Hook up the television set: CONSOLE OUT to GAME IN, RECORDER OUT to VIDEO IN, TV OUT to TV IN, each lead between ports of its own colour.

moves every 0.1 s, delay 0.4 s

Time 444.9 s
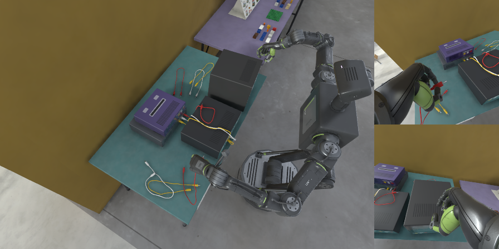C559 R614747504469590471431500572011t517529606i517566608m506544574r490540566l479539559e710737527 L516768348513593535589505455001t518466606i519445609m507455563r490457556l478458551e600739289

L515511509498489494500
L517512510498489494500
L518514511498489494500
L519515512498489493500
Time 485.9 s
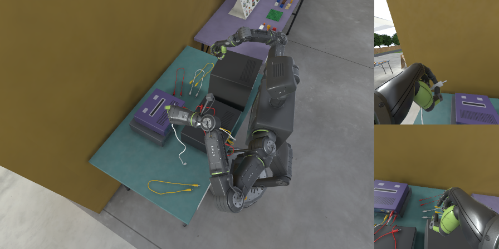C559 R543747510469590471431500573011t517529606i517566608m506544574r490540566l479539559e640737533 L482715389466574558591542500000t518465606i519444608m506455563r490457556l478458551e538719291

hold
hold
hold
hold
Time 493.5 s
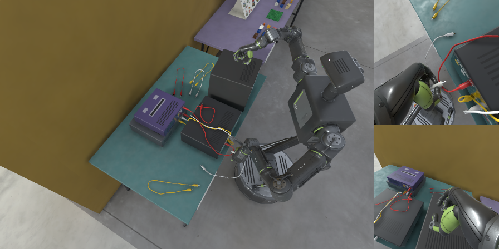C559 R580747497479590463414500550011t517529606i517566608m506544574r490540566l479539559e666736546 L574833387505582557544447573000t518465606i519444608m506455563r490457556l478458551e603753310

hold
L495499502
L489500506
L485501508501500501500t502481489i504518488
L484501508
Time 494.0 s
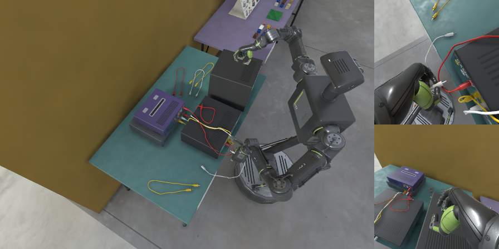C559 R580747497479590463414500550011t517529606i517566608m506544574r490540566l479539559e666736546 L574833387505582557544447573000t518465606i519444608m506455563r490457556l478458551e603753310

L486500508
L489500506
L494499503
hold
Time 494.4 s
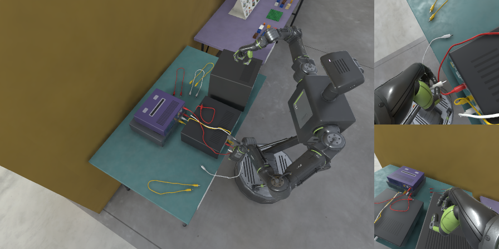C559 R580747497479590463414500550011t517529606i517566608m506544574r490540566l479539559e666736546 L568834390505582557544447572000t518465606i518444608m506455563r490457556l478458551e600754314

hold
hold
hold
hold
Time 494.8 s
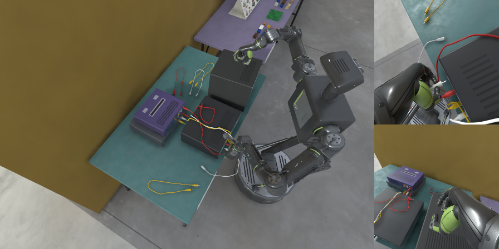C559 R580747497479590463414500550011t517529606i517566608m506544574r490540566l479539559e666736546 L564834392505582557544447572000t518465606i518444608m506455563r490457556l478458551e599754316

hold
L498500501
L495501503
L495500503
L496499502499500500500
L495499501499499499500
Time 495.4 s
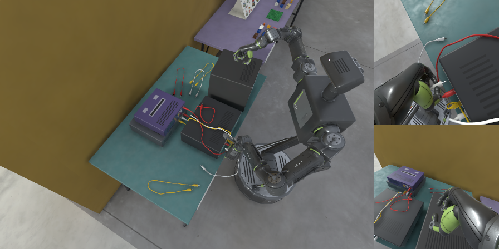C559 R580747497479590463414500550011t517529606i517566608m506544574r490540566l479539559e666736546 L564834392505582557544447572000t518465606i518444608m506455563r490457556l478458551e598754316

L495499501
L496499501500499500500
hold
hold
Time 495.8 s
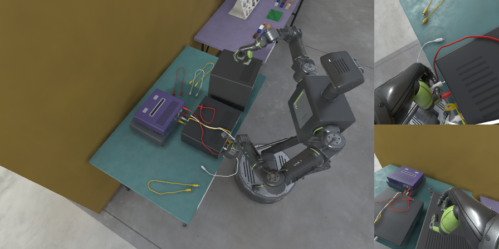C559 R580747497478590463414500550011t517529606i517566608m506544574r490540566l479539559e666736546 L562834394505582557544447573000t517465606i518444608m506455563r490457556l478458551e598755318

L499499500
hold
hold
hold
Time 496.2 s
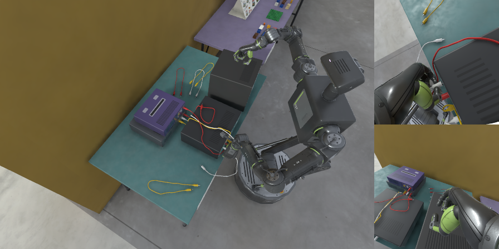C559 R580747497479590463414500550011t517529606i517566608m506544574r490540566l479539559e666736546 L561834394505582556543447573000t517465606i518444609m506455563r490457556l478458551e597755319

L497499501499497499500e496496505
L495499502499495497500
L494498503498494497500
L492498504498493497500
L491498505498493497500
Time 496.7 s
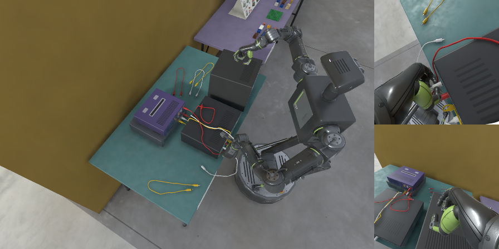C559 R580747497479590463414500550011t517529606i517566608m506544574r490540566l479539559e666737546 L561834394505583556541447574000t516465606i518444609m506455563r490457556l478458551e596754320

L491498505499494497500
L490498505499495498500
L489498505499496498500
hold
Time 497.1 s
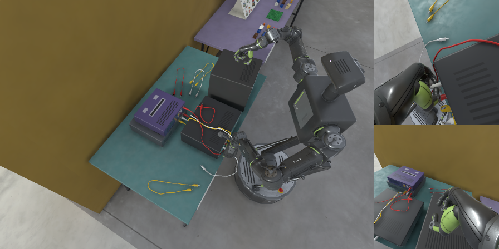C559 R581747497478590463414500550011t517529606i517566608m506544574r490540566l479539559e666737546 L560834395504584554531448580000t514464606i518444609m506455563r490457556l478458551e594754324

L491498505
hold
hold
L495497502502505504500
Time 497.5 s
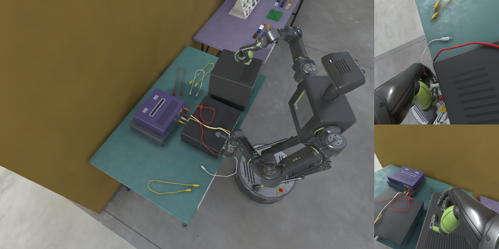C559 R581747496478590463414500550011t517529606i517566608m506544574r490540566l479539559e666737546 L560834395504585552524448582000t511464605i518444609m506455563r490457556l478458551e594754326

L497496501503509506500
L498496501503508505500
L498495501
L495496503500498499500
L493496505498493496500
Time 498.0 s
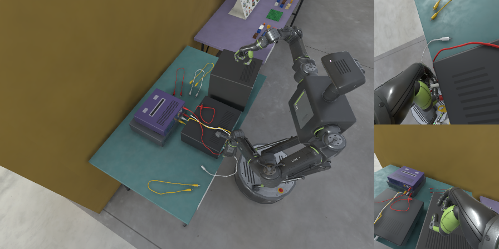C559 R581747497478590463414500550011t517529606i517566608m506544574r490540566l479539559e666737546 L560834395504584554529448580000t512464605i518444609m506455563r490457556l478458551e594754324

L491496506498492497500
L489497506498494498500
hold
L493497503500499500500
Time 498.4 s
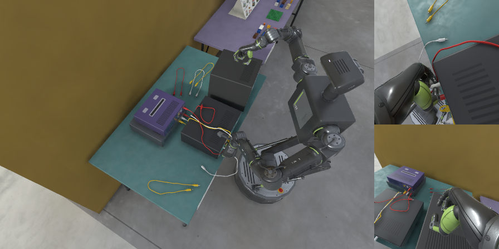C559 R580747497478590463414500550011t517529606i517566608m506544574r490540566l479539559e666737546 L560834395504584554530447579000t513464606i518444609m506455563r490457556l478458551e594754324

L493497503
hold
hold
hold
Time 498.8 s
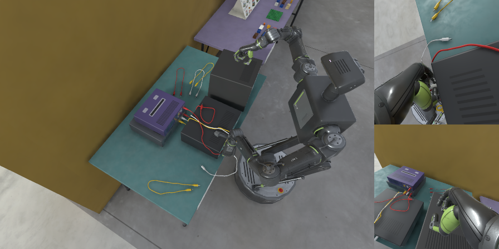C559 R581747497478590463414500550011t517529606i517566608m506544574r490540566l479539559e666737546 L559834396504585552523449583000t512464605i518443609m506455563r490457556l478458551e593755327

L497498501
L501499499t507488494i503513491m500500502r500501502l501500501
L502499499t506498499i501501497m500501507r500502506l501502505
L501499499t504506501i499492499m500501507l500501506
